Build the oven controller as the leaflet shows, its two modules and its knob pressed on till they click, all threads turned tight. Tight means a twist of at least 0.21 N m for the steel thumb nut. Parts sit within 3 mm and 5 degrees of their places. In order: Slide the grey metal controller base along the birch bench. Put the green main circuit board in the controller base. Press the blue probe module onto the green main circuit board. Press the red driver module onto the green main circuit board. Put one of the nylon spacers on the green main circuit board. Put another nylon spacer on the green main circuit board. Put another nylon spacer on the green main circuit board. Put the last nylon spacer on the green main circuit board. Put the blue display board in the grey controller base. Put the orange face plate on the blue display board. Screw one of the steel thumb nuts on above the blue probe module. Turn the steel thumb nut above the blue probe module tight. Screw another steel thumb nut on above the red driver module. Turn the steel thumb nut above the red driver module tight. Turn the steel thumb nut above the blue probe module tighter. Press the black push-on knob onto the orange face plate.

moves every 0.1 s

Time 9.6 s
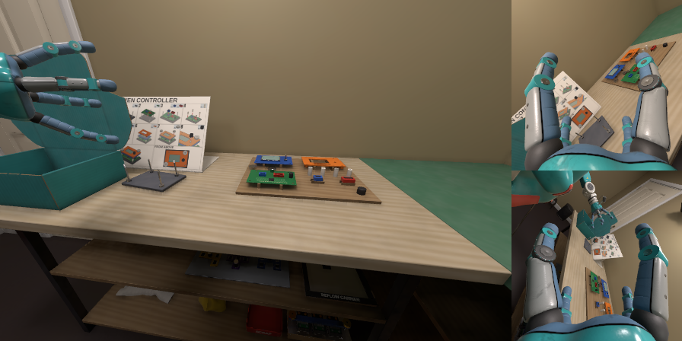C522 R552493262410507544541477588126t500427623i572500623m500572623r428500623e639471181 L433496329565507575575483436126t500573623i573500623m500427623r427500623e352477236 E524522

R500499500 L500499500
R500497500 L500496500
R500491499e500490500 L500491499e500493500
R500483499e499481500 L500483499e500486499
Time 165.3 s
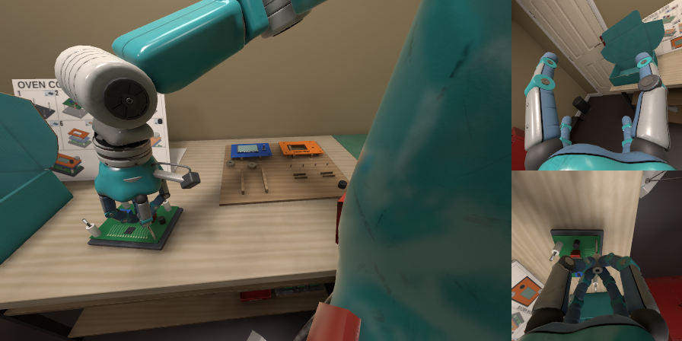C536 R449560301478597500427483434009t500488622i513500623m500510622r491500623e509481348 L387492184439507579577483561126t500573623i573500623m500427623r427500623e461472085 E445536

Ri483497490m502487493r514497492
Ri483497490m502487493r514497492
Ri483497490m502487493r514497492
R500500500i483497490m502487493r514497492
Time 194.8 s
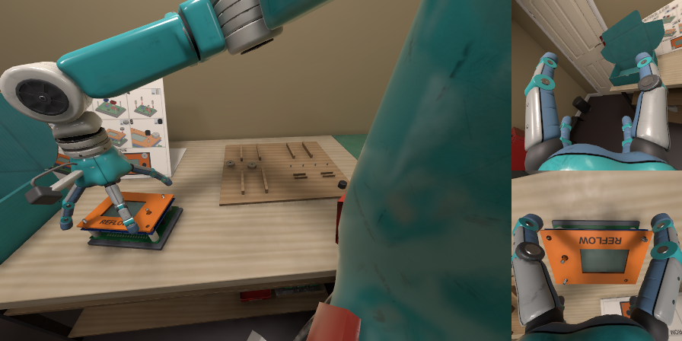C536 R433564312500600499434500575126t500414614i587500614m500589612r411500613e497488338 L387492184439507579577483561126t500573623i573500623m500427623r427500623e461472085 E445536

R500490499m500497502r502500502
R501497500t500500501
Ri500500501
hold
hold
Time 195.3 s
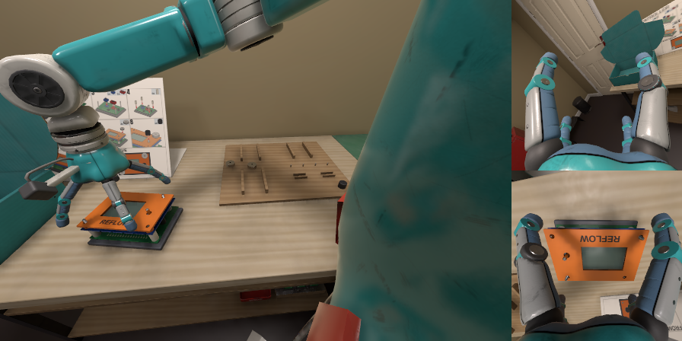C536 R433563312500600499434500575126t500413615i587500614m500586614r413500615e497487338 L387492184439507579577483561126t500573623i573500623m500427623r427500623e461472085 E445536

R502492503500497500500t500505503i495500503m500497502r505500503
R506486507501492502500t500513508i487500508m500489507r513500508e506489509
R513482515502484505500i486500508e518483519
R520483523504477508500t500510505i487500506m500490507r512500506
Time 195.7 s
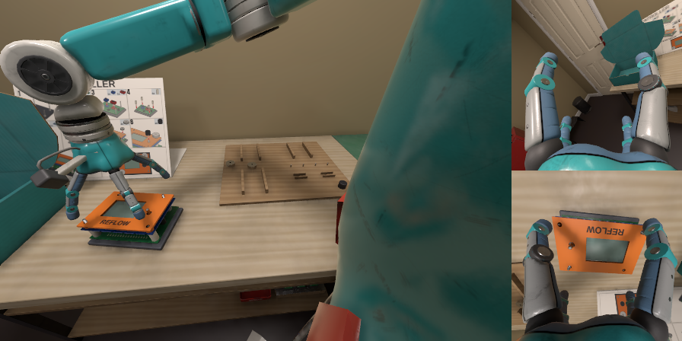C536 R436558315497600501425497566126t500424621i578500620m500579619r422500620e501482343 L387492184439507579577483561126t500573623i573500623m500427623r427500623e461472085 E445536

R524486528507472511500t500508502i488500503m500490504r512500503
R525490529510470511500t500506501i489500501m500489502r511500501
R524493529512468508500t500505500i488500500m500488501r512500500
R523495528513467505500t500504500i489500500m500488500r511500500
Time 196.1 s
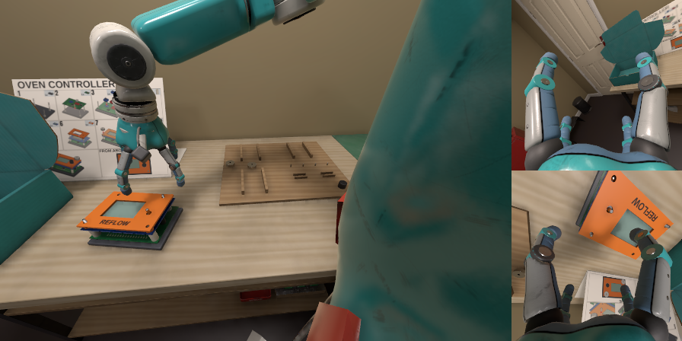C536 R445554328480598509406478526120t500432623i563500623m500566623r437500623e517476353 L387492184439507579577483561126t500573623i573500623m500427623r427500623e461472085 E445536

R522497527512467501500t500506500i489500500m500489500r512500500e526483511
R522499527511467497500t500510500i488500500m500489500r512500500
R521499527511466494500t500510500i489500500m500489500r512500500
R521500526511466493500t500509500i489500500m500488500r512500500
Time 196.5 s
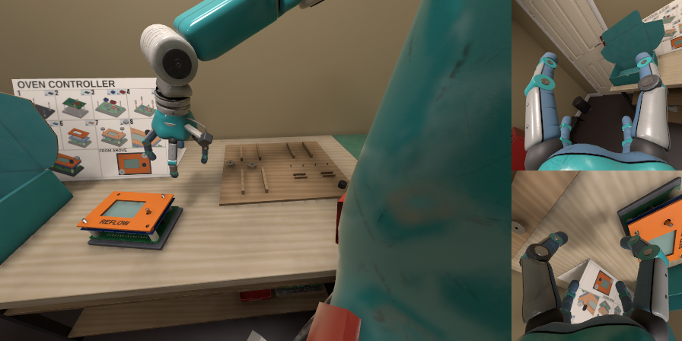C536 R455554340476596514406481474096t500443623i549500623m500552623r451500623e528470357 L387492184439507579577483561126t500573623i573500623m500427623r427500623e461472085 E445536

R520501526510466493500t500508500i488500500m500489500r512500500
R520503526510466493500t500508500i488500500m500488500r512500500
R520504526509467492500t500509500i490500500m500488500r505500500
R521506527507467491500t500509500i495500500m500495500r505500500
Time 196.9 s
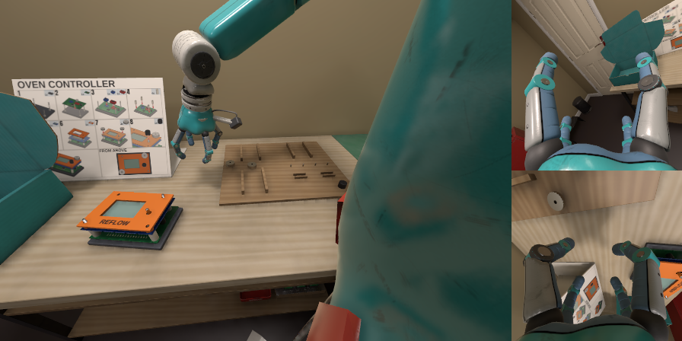C536 R464555352479596516429497429073t500453623i536500623m500539623r463500623e535466359 L387492184439507579577483561126t500573623i573500623m500427623r427500623e461472085 E445536

R521508527504467489500t500510500i497500500m500495500r504500500
R521509528501466487500t500511500m500496500
R520513528497466486500t500509498i484500496m500483496r515500496
R520518528494468487500t500503500i499500500m500498500r501500500
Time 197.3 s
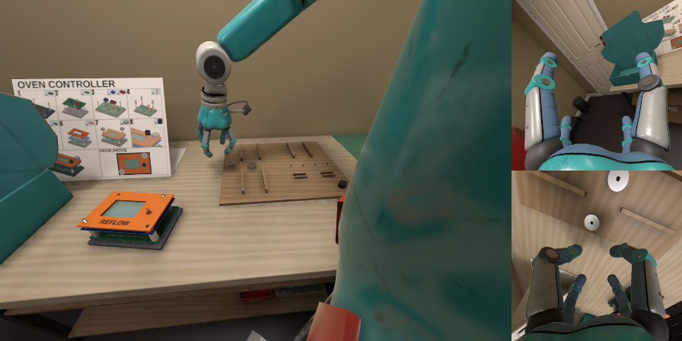C536 R473560364490599510472506404052t500465623i531500623m500531623r469500623e538465359 L387492184439507579577483561126t500573623i573500623m500427623r427500623e461472085 E445536

R517523523493472490500t500502500
R513526517494476493500e490518498
R507523509497484496500
R502516503499491499500
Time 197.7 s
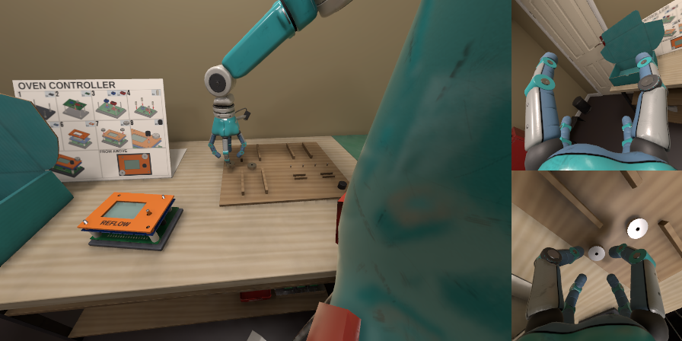C536 R479571371500600499505499400052t500467623i532500623m500532623r468500623e534473358 L387492184439507579577483561126t500573623i573500623m500427623r427500623e461473085 E445536

R501508500
hold
R500499500
hold
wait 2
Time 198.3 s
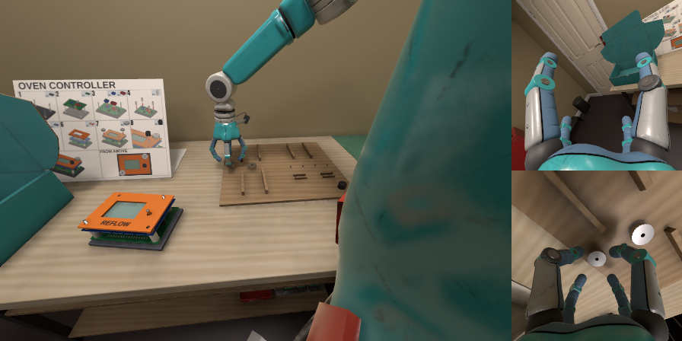C536 R479574371500600499509499400052t500467623i532500623m500532623r468500623e534475358 L387492184439507579577483561126t500573623i573500623m500427623r427500623e461473085 E445536

Re503502500
Re505509501
Re511514500
Re510517500
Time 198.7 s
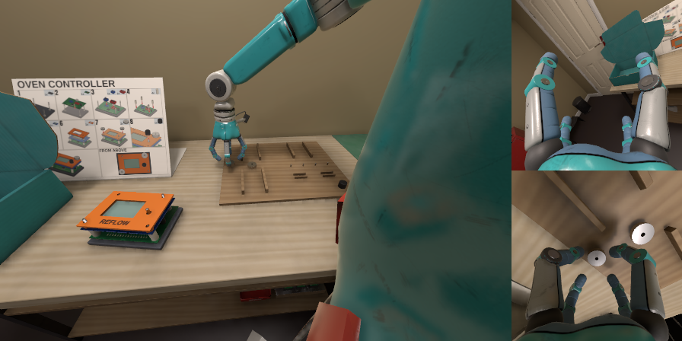C536 R479573371500600499509499400052t500467623i532500623m500532623r468500623e537478358 L387492184439507579577483561126t500573623i573500623m500427623r427500623e461472085 E445536

R500498500e510516499
Re510518498
Re510518497
Re508517497
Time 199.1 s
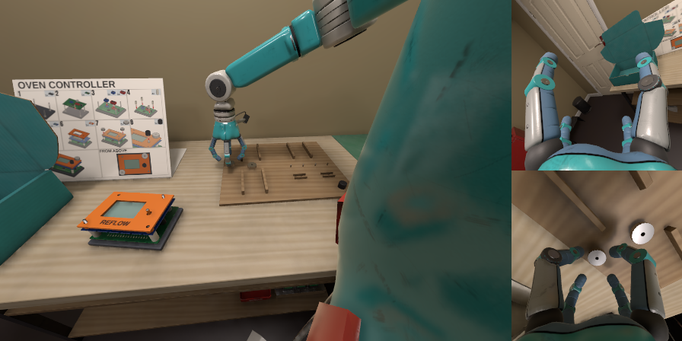C536 R479573371500600499509499400052t500467623i532500623m500532623r468500623e541485357 L387492184439507579577483561126t500573623i573500623m500427623r427500623e461472085 E445536

Re505513498
R500499500
hold
hold
R501500500
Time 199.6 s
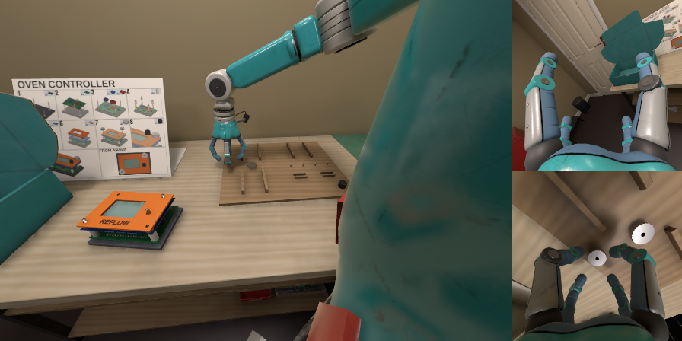C536 R479573371500600499509499400052t500467623i532500623m500532623r468500623e542488357 L387492184439507579577483561126t500573623i573500623m500427623r427500623e461472085 E445536

R502501500501499500500
R502504500
R502505501
R501508500
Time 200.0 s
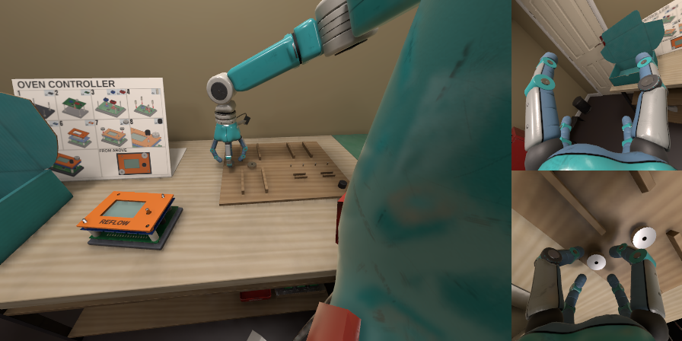C536 R480575372500600500509500400052t500467623i532500623m500532623r468500623e542489357 L387492184439507579577483561126t500573623i573500623m500427623r427500623e461472085 E445536

R500509500
R500508500
R501506500
hold
